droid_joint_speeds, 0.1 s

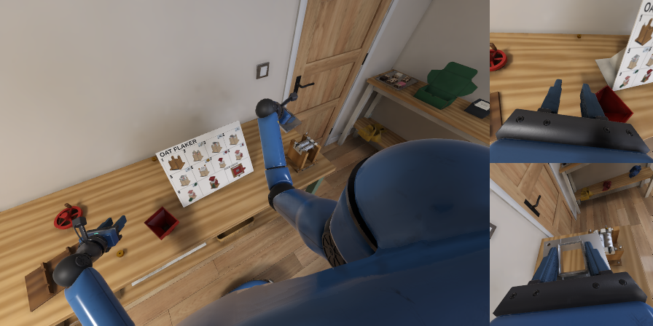R joints 19 32 90 -40 -83 -123, 628 -553 332, 28 -77 -57, -96 -19 -22, 51. L joints 17 -4 114 31 -64 144, 564 253 185, 78 -25 -58, -30 -95 0, 37. Torso joints 803. Base. Camera 98 -35 864, 55 -30 -78, -48 -88 0

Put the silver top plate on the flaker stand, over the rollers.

[0.11, 0.12, -0.77, -0.31, 0.16, 0.35, 0.55, 0.02, 0.01, -0.03, 0.02, 0.00, -0.02, 0.60, 0.000, 0.000, 0.000, 0.00]
